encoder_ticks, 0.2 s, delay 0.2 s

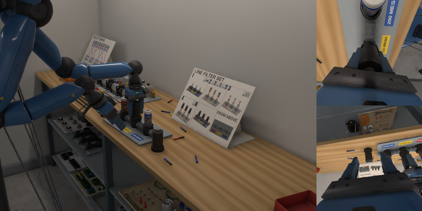R joints 3 -34 139 2 -71 -3, 354 -221 166, 57 0 -82, 0 100 0, 63. L joints -23 32 61 0 -93 105, 580 7 91, 0 0 -100, -99 14 0, 47. Torso joints 818. Base. Camera -235 -1323 711, 55 76 -35, 81 -58 0
2077,1664,3633,2067,1245,2017,63,1789,2411,2747,2048,985,3240,47,818,0,0,2048

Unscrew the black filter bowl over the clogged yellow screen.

2080,1663,3633,2069,1246,2014,63,1787,2408,2753,2049,983,3857,37,818,0,0,2048
